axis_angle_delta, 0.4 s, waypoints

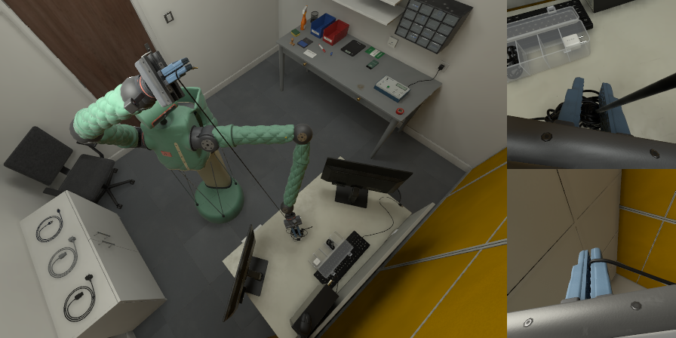R 461 484 1478, 15 83 53, 49 40 -77, 2. L 515 799 156, 70 36 -62, 30 -93 -21, 20. Camera 869 699 1815, -45 -13 -89, -8 99 -10

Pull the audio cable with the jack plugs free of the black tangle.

right position: 0.1 0.6 -2.2; rotation: 0.32 -0.91 0.27 0.7; gripper: 0.0
left position: 0.2 0.0 -0.2; rotation: 0.32 -0.71 -0.63 6.3; gripper: 2.0
